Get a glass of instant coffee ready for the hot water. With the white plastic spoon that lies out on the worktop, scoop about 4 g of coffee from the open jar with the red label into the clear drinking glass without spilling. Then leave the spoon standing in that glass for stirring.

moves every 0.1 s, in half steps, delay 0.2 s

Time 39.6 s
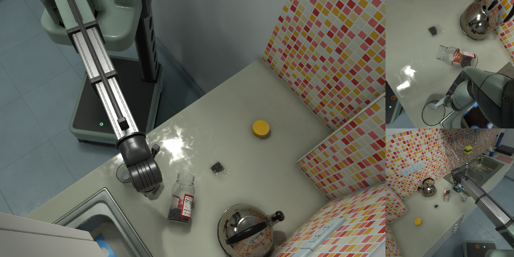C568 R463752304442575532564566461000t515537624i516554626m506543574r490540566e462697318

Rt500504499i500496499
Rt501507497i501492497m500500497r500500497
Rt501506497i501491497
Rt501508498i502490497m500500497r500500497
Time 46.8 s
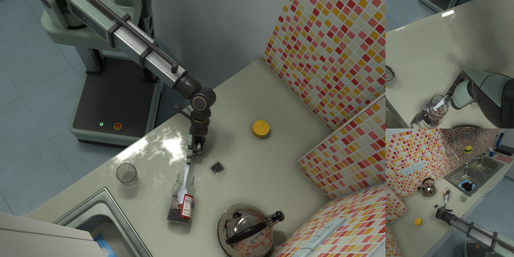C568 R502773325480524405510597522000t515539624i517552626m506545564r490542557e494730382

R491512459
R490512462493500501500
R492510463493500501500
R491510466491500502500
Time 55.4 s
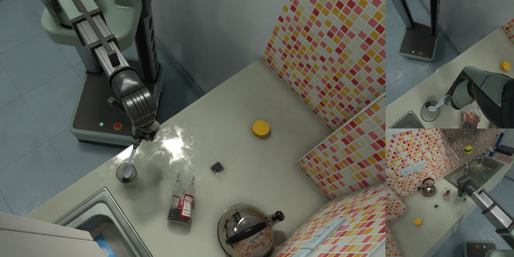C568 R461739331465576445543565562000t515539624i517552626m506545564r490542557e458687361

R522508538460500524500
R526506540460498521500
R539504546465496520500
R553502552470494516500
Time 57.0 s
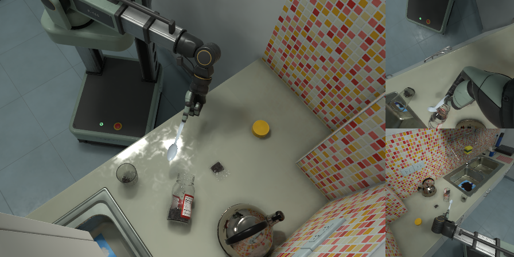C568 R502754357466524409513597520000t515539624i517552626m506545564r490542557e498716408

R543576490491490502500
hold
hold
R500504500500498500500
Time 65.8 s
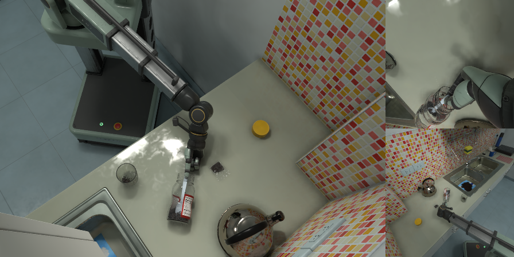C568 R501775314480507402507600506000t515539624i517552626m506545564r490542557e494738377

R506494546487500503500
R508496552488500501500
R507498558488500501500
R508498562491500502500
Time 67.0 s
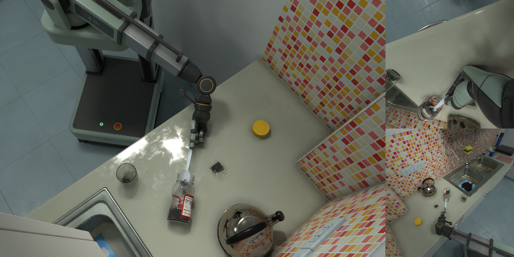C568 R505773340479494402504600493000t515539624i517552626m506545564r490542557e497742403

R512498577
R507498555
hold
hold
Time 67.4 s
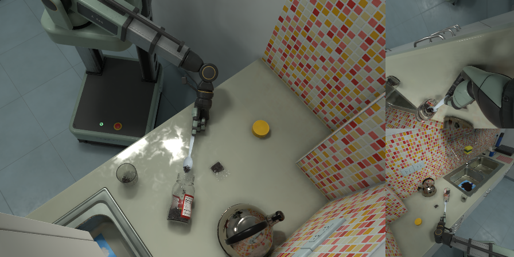C568 R508773354480494402504600493000t515539624i517552626m506545564r490542557e498741416

hold
hold
R497498500
hold
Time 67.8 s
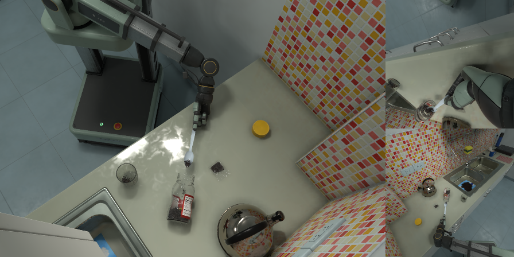C568 R508773357480494402504600493000t515539624i517552626m506545564r490542557e499741417

R497496500
R485478504502504499500
R466452509502510499500
R450430511502516499500
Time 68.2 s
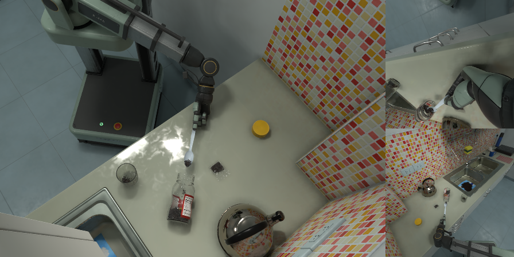C568 R508773357480494402504600493000t515539624i517552626m506545564r490542557e499741417

R439420510503518500500
R433422502503520500500
R427428494504522499500
R422440482502522499500
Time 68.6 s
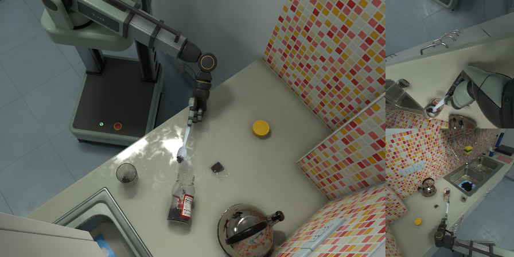C568 R501764359472496404504600495000t515539624i517552626m506545564r490542557e494731418

R418454470502524499500
R415472460502522499500
R413484451502522499500
R416498444503520498500
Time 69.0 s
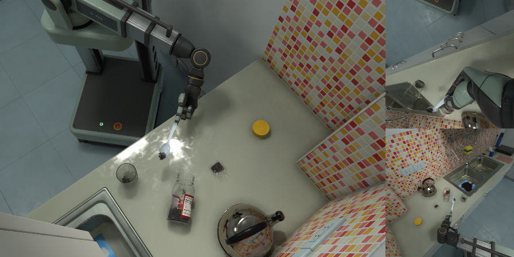C568 R491756357463498407504600496000t515539624i517552626m506545564r490542557e489725415

R416506441504518499500
R426508444508516497500
R432506449511514494500
R448496459517510489500
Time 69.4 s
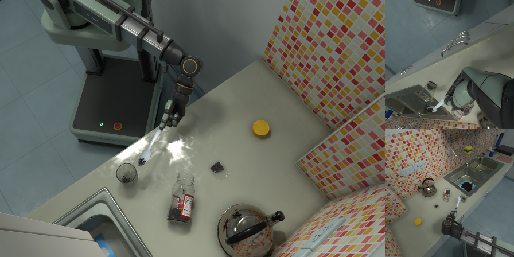C568 R477754349453499412505600497000t515539624i517552626m506545564r490542557e482723407

R461486467523506487500
R474474477529504482500
R482468481534502481500
R486462483537502479500
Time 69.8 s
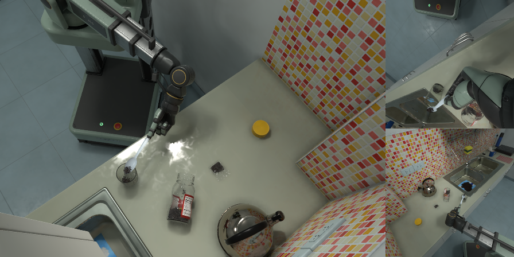C568 R468755342448510415510599506000t515539624i517552626m506545564r490542557e475718396

R488462484537500479500
R486462483538500478500
R487462480537500476500
R486462478537500476500
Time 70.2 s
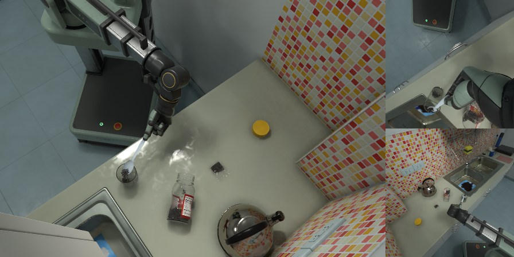C568 R466750340449532420520595524000t515539624i517552626m506545564r490542557e470707388

R486462475536500477500
R482464474537500479500
R482466471538500478500
R480466468538500478500
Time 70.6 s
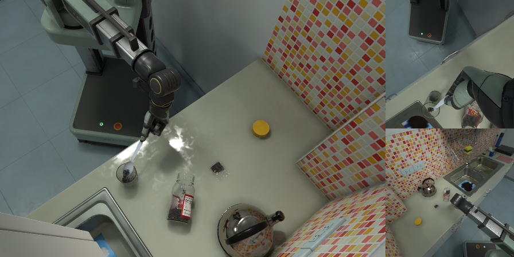C568 R464746337454553428532585542000t515539624i517552626m506545564r490542557e465697377

R477470464537500479500
R476478463534500479500
R475488461532500480500
R477500464528500483500
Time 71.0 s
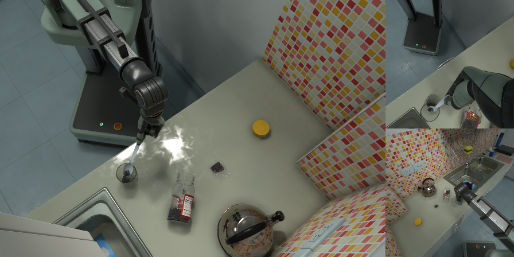C568 R462742334461569439540572556000t515539624i517552626m506545564r490542557e460691367

R480514468523500487500
R483526472
R487534480509502495500
R490540485
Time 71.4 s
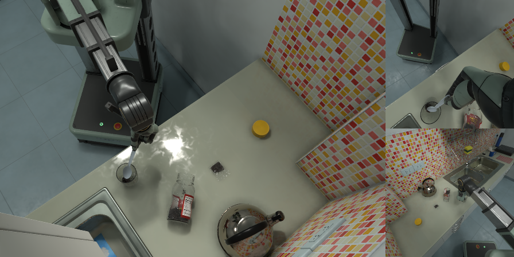C568 R459742329468581451546559567000t515539624i517552626m506545564r490542557e454688355

R491542489
R494534492502500499500
hold
hold
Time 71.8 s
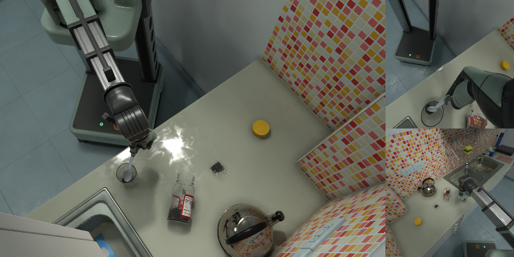C568 R458748326469583454547555569000t515539624i517552626m506545564r490542557e452693350

hold
hold
hold
Rt501507498i501493498
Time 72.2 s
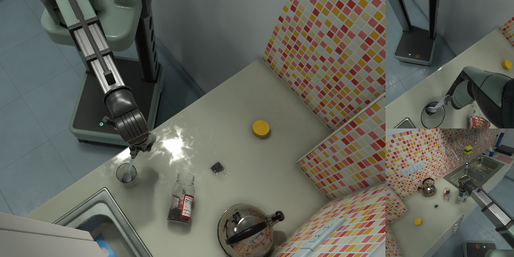C568 R458750326469584455548555569000t515539624i517552626m506545564r490542557e452695349

Rt501503499i501497499
Rt500499500i500501500
hold
hold
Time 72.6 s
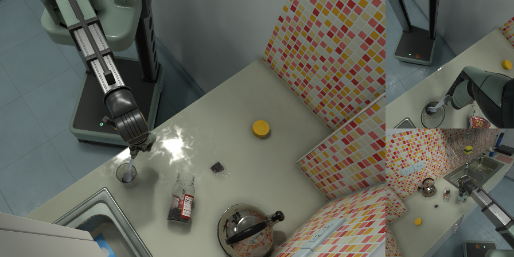C568 R458750326470584455548555569000t515538625i517551626m506545564r490542557e452695349

Rt500500499i499503501
Rt500499499i499505500
Rt501495500i499510500m500500502r500500501
Rt500492500i498514499m500499505r500499505
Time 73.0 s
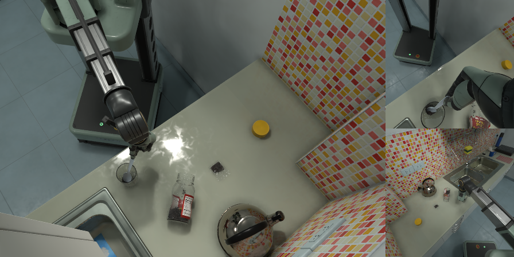C568 R458750326470584455548555569000t515536624i517552626m506545564r490542557e452695349

Rt500490500i498516500m500500506
Rt500489500i499512500m500501504r500499506
Ri500508500m500501503r500499505
Rm500500502
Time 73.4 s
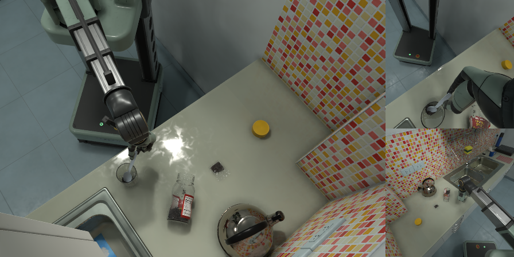C568 R458750326470584455548555569012t515528624i515566626m506544569r490541562e452695349

Rt500499500i500502500m500500502
Rm500500502
R501488504
R507474512
R513458520m500499501
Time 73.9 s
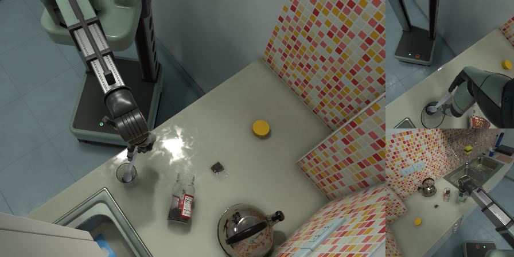C568 R458750326470584455548555569021t515522624i515572626m506545572r490540566e452695350

R515452526
R517446528m500499501
R518444529
R514454525
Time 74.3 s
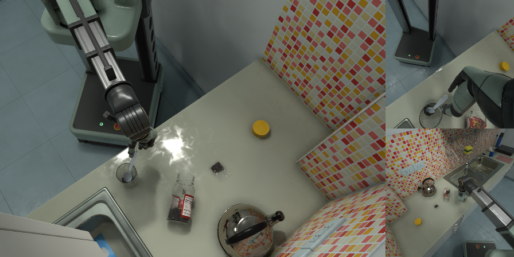C568 R459746328470584455547555569021t515522624i515572626m507544573r490540566e453691352

R510470515
hold
hold
hold
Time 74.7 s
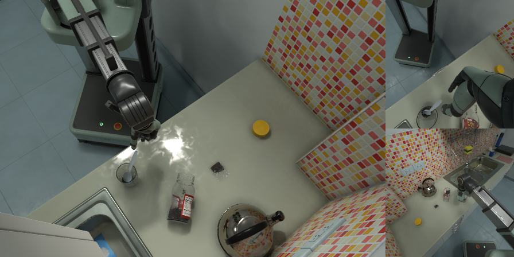C568 R462738332470584455547555569021t515522624i515572626m507544574r490540566e455685355

hold
R497498500
hold
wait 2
Rt500499500i500502500m500500501
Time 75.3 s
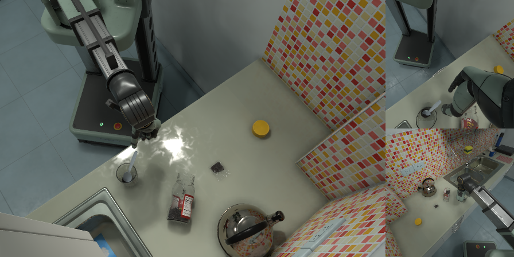C568 R462738332470584455548555569021t515522624i515572626m507544574r490540566e455685355

Rt500491502i501511502m499499512r500499506
Rt499479502i500523501m498513535r499500526
Rt500471499i504528499m496543548r498526551
Rt500474497i505522497m498555538r496563549
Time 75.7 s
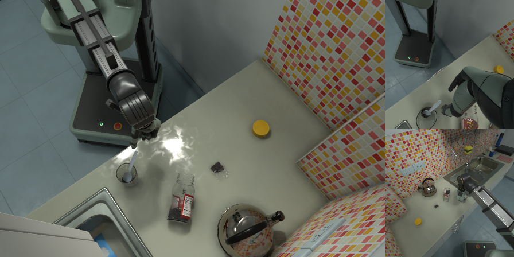C568 R462738332470584455548555569035t515513626i516583628m506543588r490538574e455685355

Ri505513497m500546517r498566529
Rm501528502
hold
Rm500507500r500504499
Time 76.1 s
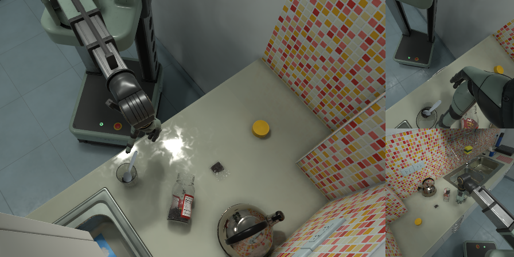C568 R462738332470584455547555569096t515488623i521606624m504600626r487603623e455685355

R502502496499502498500
R516512482493512491500
R533522467485524484500
R545530454483534478500
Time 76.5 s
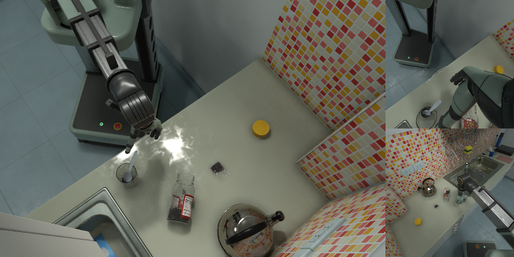C568 R463738332470584454549555568096t515488623i521606624m504607625r487607622e455685355

R550534451480538475500
R555534450481538472500
R553532451482538471500
R554528453484538470500
